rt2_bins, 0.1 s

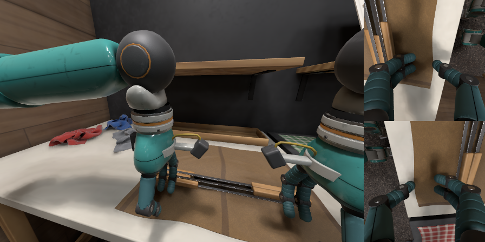R 367 -135 40, 5 0 -100, 100 -1 5, 34, tips 0 -25 145, 12 25 146, -12 25 146. L 369 103 39, 6 0 -100, -100 1 -6, 30, tips 0 23 144, 12 -24 146, -12 -24 146. Base. Head 13 17. Camera 199 22 248, 93 22 -29, 23 -97 0

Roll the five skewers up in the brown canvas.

0 128 128 124 127 126 128 195 128 129 128 128 127 128 128 127 128 128 128 125 129 125 128 197 128 127 127 128 128 127 128 128 127 128 128 128 128 128
